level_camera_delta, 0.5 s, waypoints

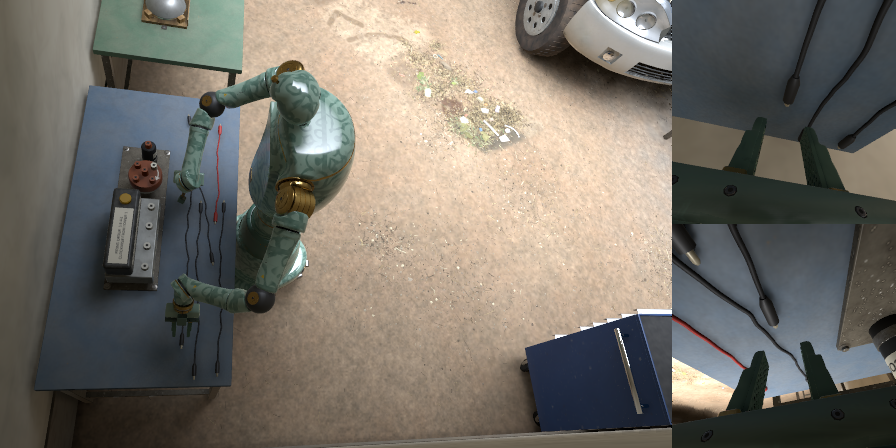R -107 1844 1006, -3 83 55, -100 -2 -3, 35. L -62 1845 378, 1 84 -54, 100 1 4, 37. Base. Camera 1924, 24 88 41, 96 -26 0

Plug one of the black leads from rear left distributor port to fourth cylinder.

R501502500500500500500 L503503498500499499500 B500500500
